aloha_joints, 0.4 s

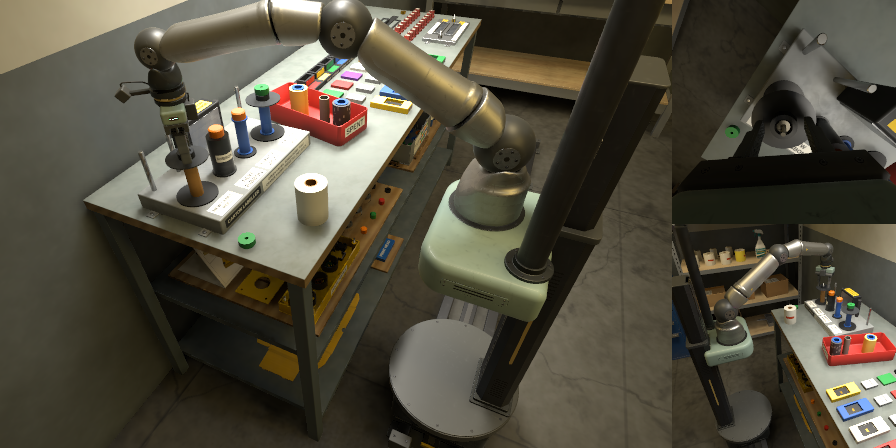R joints -15 51 7 52 -5 77 -22, 686 208 1029, 0 0 -100, 67 -74 0, 57. Torso joints 536. Base. Camera 24 815 1546, 32 -67 -67, -91 -42 -1
[-0.259, 0.895, 0.118, 0.902, -0.092, 1.351, -0.385, 0.52, 0.536, 0.000, 0.000, 0.000]

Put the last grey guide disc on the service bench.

[-0.259, 0.895, 0.118, 0.902, -0.092, 1.351, -0.385, 0.24, 0.536, 0.000, 0.000, 0.000]
